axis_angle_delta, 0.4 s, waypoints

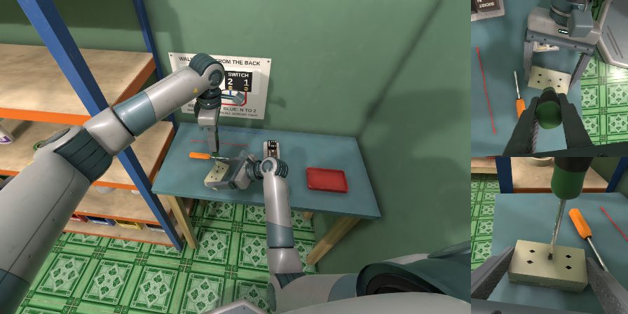R 633 -107 32, 56 60 -58, 73 -68 0, 109. L 635 -104 198, 1 0 -100, -93 37 -1, 29. Base. Head -17 49. Camera 130 -24 723, 62 -19 -76, -29 -96 0

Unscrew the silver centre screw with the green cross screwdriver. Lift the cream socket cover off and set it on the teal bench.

right position: 0.0 0.0 -0.1; rotation: 0.84 0.55 -0.01 0.2; gripper: 9.9
left position: 0.0 -0.1 1.2; rotation: 0.00 0.02 -1.00 22.4; gripper: 1.9
base: 0.0 0.0 0.0
